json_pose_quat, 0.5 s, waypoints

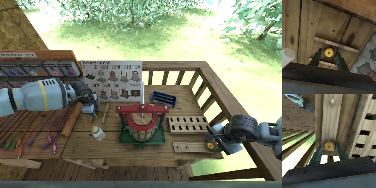R 353 -356 38, 0 0 -100, 95 32 0, 45. L 543 283 29, 0 0 -100, 100 8 0, 44. Base. Head 0 48. Camera 208 0 587, 67 0 -75, 0 -100 0
{"right": {"position": [0.353, -0.356, 0.038], "rotation": [0.003, -0.584, -0.812, -0.001], "gripper": 0.045}, "left": {"position": [0.543, 0.283, 0.029], "rotation": [0.000, 0.680, 0.733, -0.002], "gripper": 0.044}, "base": [0.000, 0.000, 0.000], "head": [-0.001, 0.843]}

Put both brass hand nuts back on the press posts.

{"right": {"position": [0.353, -0.357, 0.027]}, "left": {"position": [0.543, 0.283, 0.018], "rotation": [0.001, 0.680, 0.733, -0.002]}}
